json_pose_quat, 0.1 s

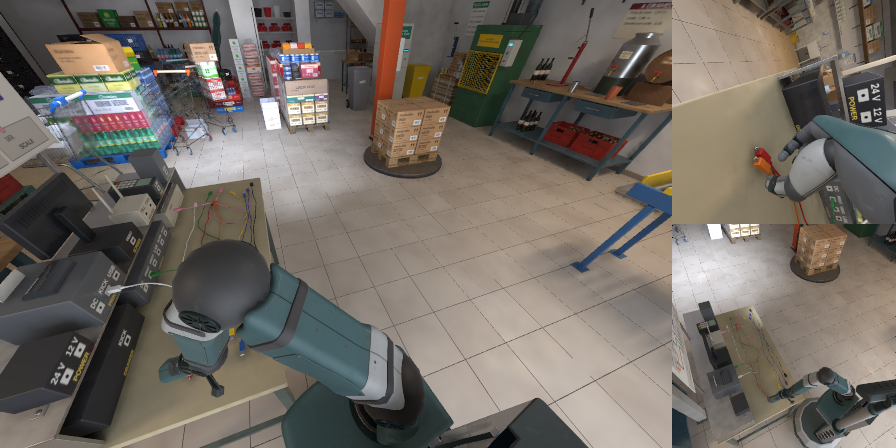R 395 406 38, 47 -3 -88, 14 99 4, 14, tips 15 26 124, 16 67 125, 6 43 75. Base. Head -28 42. Camera 14 134 766, 66 -35 -67, -47 -88 0
{"arm": {"position": [0.395, 0.406, 0.038], "rotation": [0.240, 0.071, 0.968, 0.002], "gripper": 0.014, "thumb": [0.015, 0.026, 0.124], "index": [0.016, 0.067, 0.125], "middle": [0.006, 0.043, 0.075]}, "base": [0.000, 0.000, 0.000], "head": [-0.490, 0.734]}

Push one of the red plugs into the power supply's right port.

{"arm": {"position": [0.388, 0.403, 0.037], "rotation": [0.218, 0.042, 0.974, -0.045], "gripper": 0.015, "thumb": [0.016, 0.026, 0.124], "index": [0.015, 0.067, 0.125], "middle": [0.006, 0.044, 0.075]}}
